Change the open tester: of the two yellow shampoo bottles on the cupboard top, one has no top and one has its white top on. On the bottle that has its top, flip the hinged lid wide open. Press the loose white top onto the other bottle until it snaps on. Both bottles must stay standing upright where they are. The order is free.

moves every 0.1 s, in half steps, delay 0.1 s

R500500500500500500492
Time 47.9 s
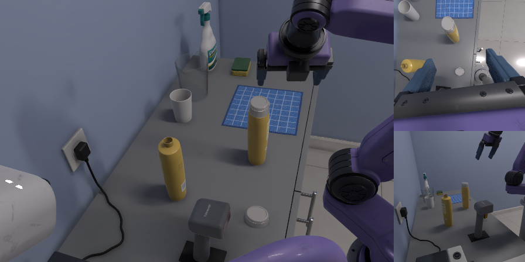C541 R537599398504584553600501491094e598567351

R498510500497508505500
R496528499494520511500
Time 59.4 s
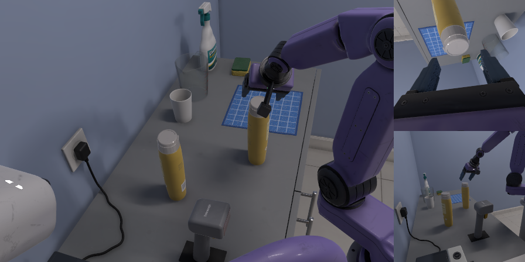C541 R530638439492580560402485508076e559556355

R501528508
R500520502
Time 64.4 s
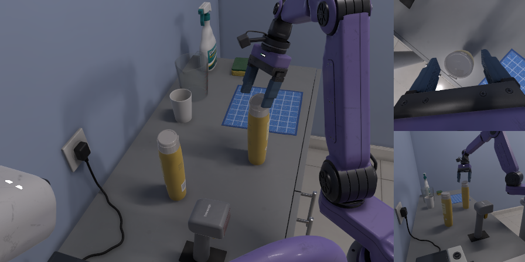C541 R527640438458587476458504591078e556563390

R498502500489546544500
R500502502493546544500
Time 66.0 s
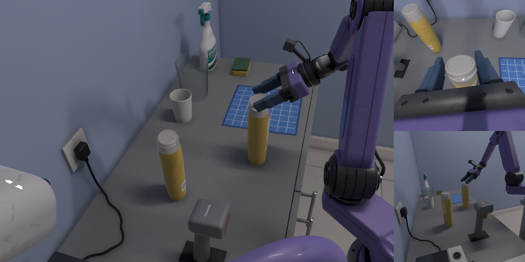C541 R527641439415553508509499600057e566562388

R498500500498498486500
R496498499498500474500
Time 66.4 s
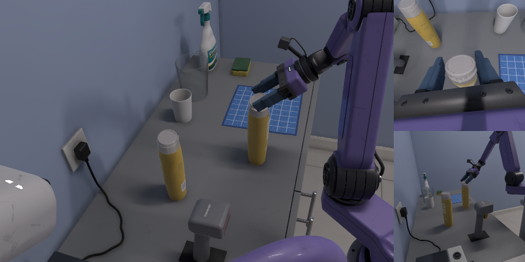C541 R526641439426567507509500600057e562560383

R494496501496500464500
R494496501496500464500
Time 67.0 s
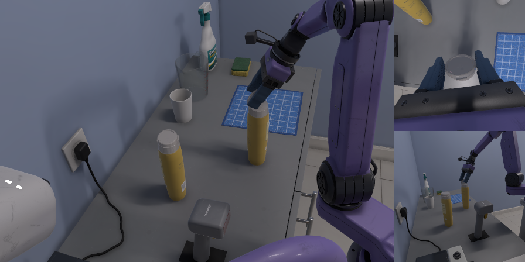C541 R524640439457590504508500600057e554559376

R494498499496502464500
R494500499496500464500
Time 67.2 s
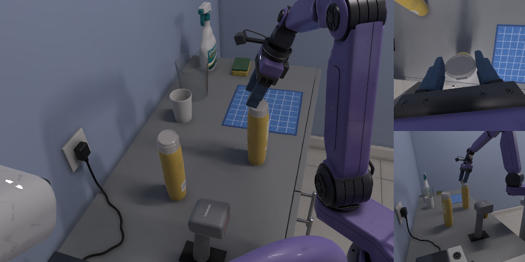C541 R523640439473596503509500600057e551559376

R492500499496500464500
R494500499496500464500
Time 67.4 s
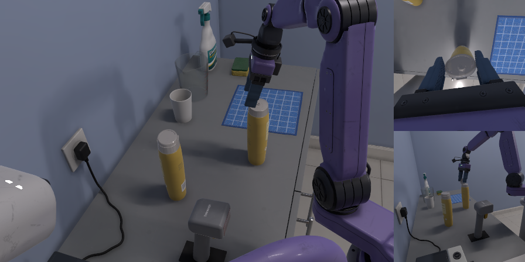C541 R523640439483599502509499600057e547560377

R494502499497500470500
R496502501496500478500
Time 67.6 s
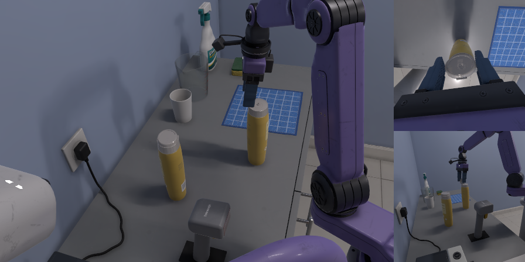C541 R522640439499600501509499600057e544561378

R498502500497500480500
R498502498496500478500
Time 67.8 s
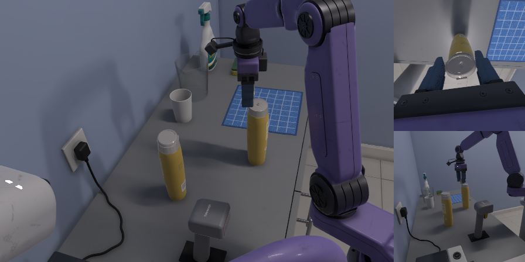C541 R522640439507600500509499600057e542562380

R494504499498500474500
R494506499497500468500
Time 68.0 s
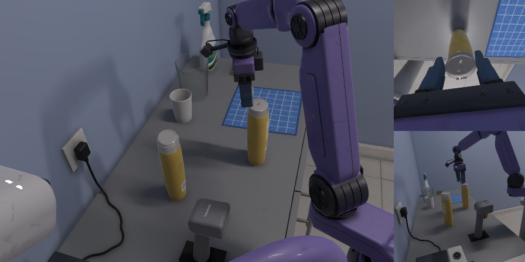C541 R521640439514599500509499600057e539563381

R494506501496500464500
R494508499496500462500
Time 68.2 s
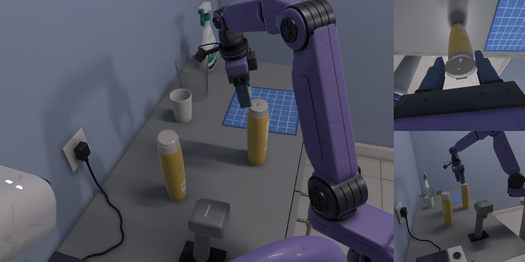C541 R521640439527596499509499600057e534566384

R496508499496500464500
R496510499496500464500
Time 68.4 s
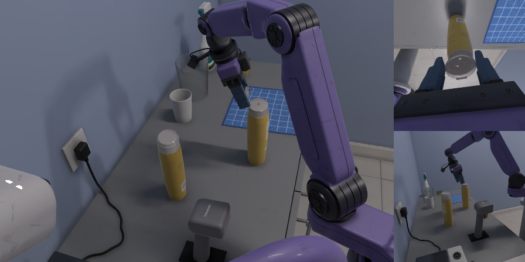C541 R520640439541591498509499600057e529569386

R496510501494500465500
R496512501494500466500
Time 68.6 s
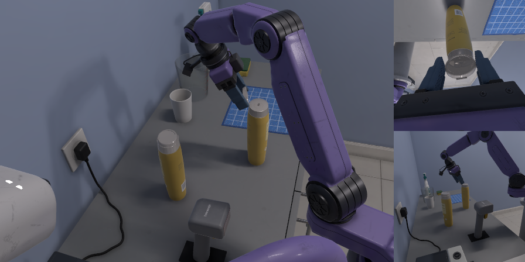C541 R519641439557582496509499600057e524573389

R496512501494500466500
R496512501495500468500
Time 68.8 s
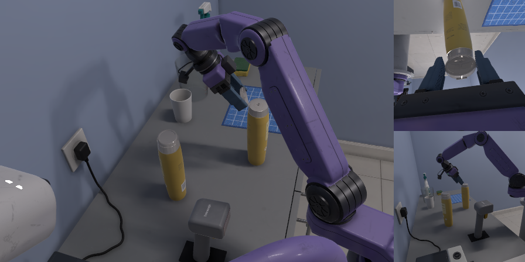C541 R519641439568574495509499600057e519578392

R496514499497500480500
R494516499497500494507
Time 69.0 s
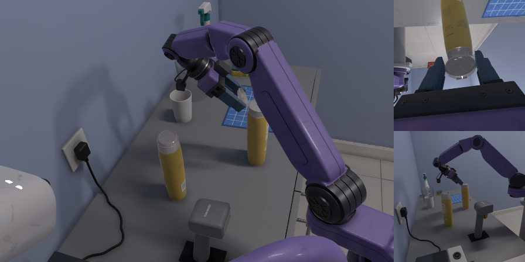C541 R518642439573568494509499600057e516581393

R494516501
R496514501
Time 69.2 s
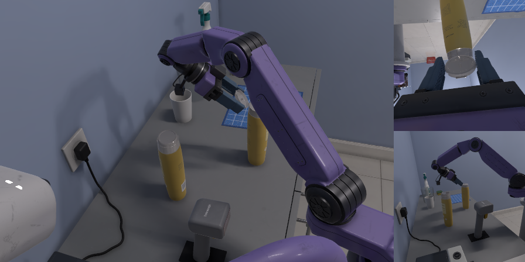C541 R517643439575566494509499600057e515583394

R500510500498500502500
hold
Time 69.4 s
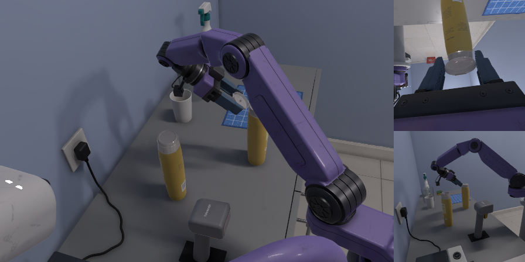C541 R517644439574567494509499600057e515583394

hold
hold
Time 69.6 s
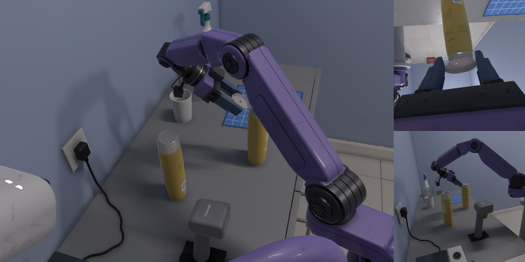C541 R517644439574567494509499600057e515583394

hold
R500498500500500500500
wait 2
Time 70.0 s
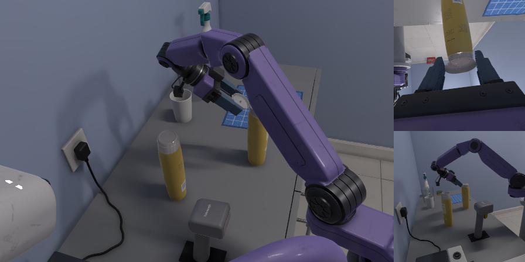C541 R517644439574567494509499600057e515583394

hold
R500498500
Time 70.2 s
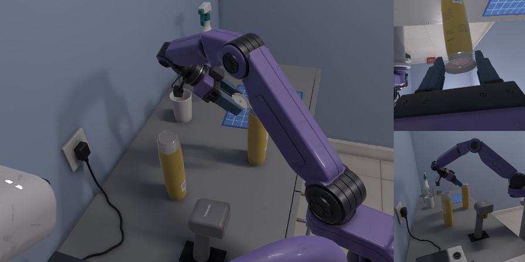C541 R517644439574567494509499600057e515583394

hold
hold
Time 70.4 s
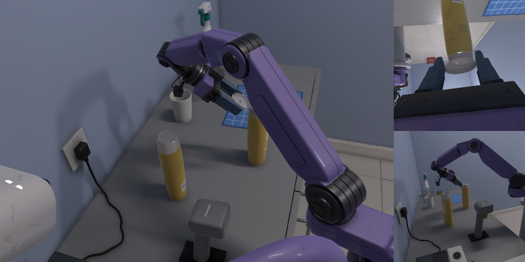C541 R517644439574567494509499600057e515583394

hold
hold
R500502500500500500520
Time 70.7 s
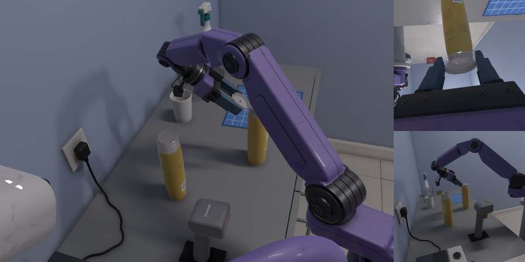C541 R517644439574567494509499600057e515583394

hold
hold
hold
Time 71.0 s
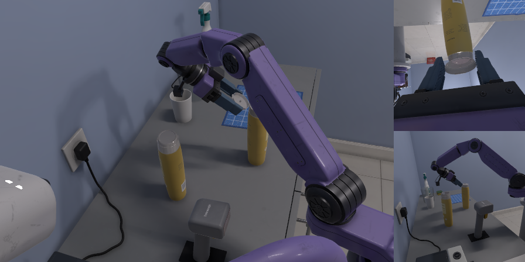C541 R517644439574567494509499600073e515583394

hold
hold
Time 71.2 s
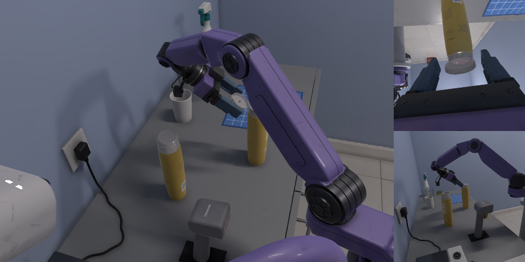C541 R517644439574567494509499600077e515583394

R498494500
R494486501
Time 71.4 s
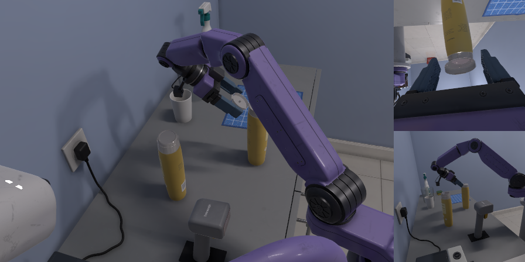C541 R517644439574567494509499600077e515583394

R495470495501500506517
R501452482505498517500
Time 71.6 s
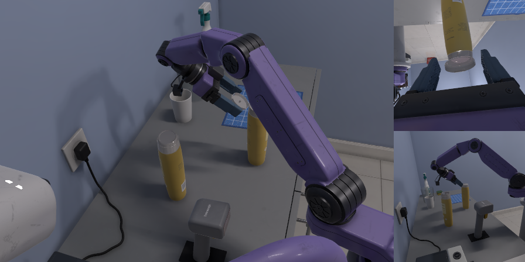C541 R516641439573568494509499600077e516581393

R509444468511496527500
R519444456514494534500
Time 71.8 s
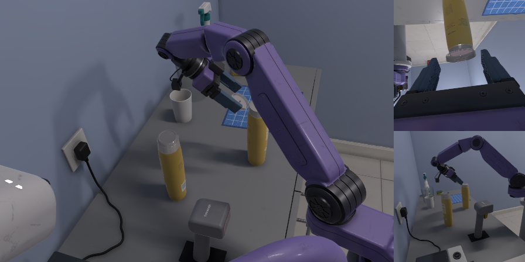C541 R517636437568573497508497600077e521573386

R521452458514496534500
R517464467511496527500
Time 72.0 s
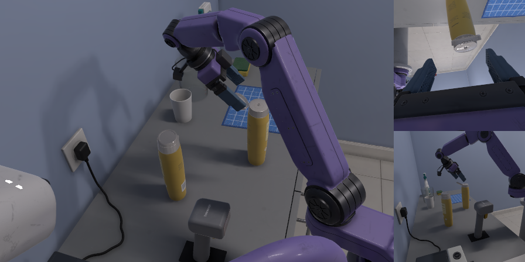C541 R519629431555583504506491599094e528565377

R511478480507498515500
hold
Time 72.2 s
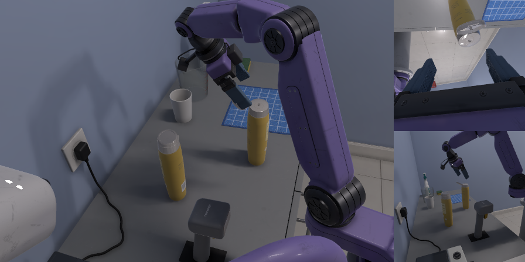C541 R521626428549587507506489599094e532562372

hold
hold
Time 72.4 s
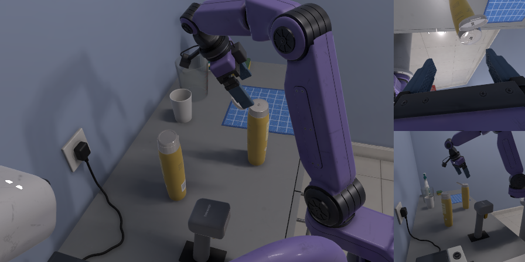C541 R521626428549587507506489599094e533562372

hold
hold
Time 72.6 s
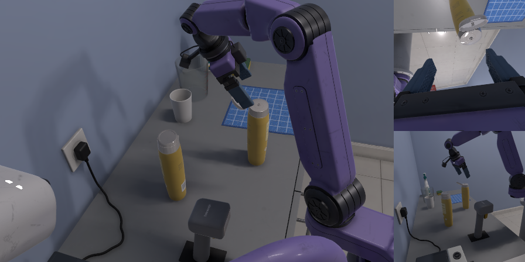C541 R521626428549587507506489599094e532562372

hold
hold
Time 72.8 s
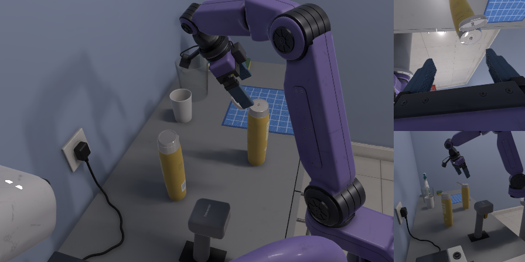C541 R521626428549587507506489599094e532562372

hold
hold
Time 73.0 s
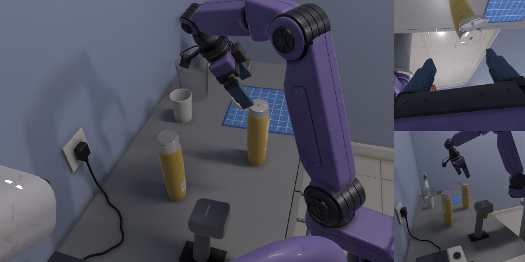C541 R521626428549587507506489599094e532562372

hold
hold
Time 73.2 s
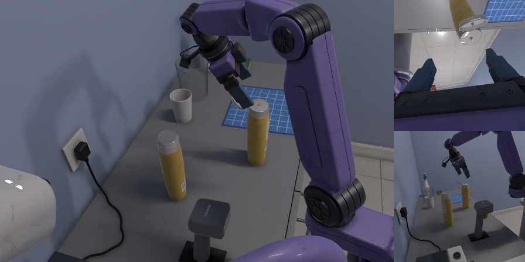C541 R521626428549587507506489599094e532562372

done
